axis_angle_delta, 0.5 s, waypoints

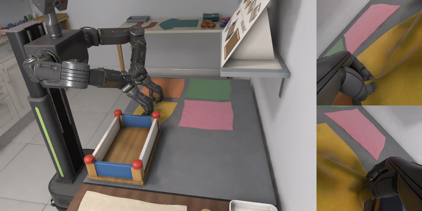R 503 -95 53, 0 0 -100, 100 -3 0, 0, tips 15 47 100, 18 56 105, 3 46 104, -10 47 102, -23 49 92. L 511 77 12, 2 0 -100, -100 3 -2, 0, tips 12 -32 101, 15 -42 104, 3 -48 103, -11 -45 102, -23 -46 92. Base. Camera 829 -1071 713, -22 82 -52, 97 22 -7

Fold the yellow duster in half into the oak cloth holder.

right position: 0.0 0.0 0.0; thumb: 0.2 1.9 -1.3; index: -0.1 -1.8 -0.6; middle: 0.1 -0.5 -0.3; ring: 0.0 0.0 0.0; little: 0.0 0.1 0.0
left position: 0.0 0.2 -0.2; rotation: 0.51 0.72 0.48 1.1; gripper: 0.0; thumb: 0.4 -2.0 -0.9; index: 0.1 1.9 -0.7; middle: 0.1 0.9 -0.1; ring: 0.1 0.7 0.0; little: 0.1 0.6 0.0
base: 0.0 0.1 0.0
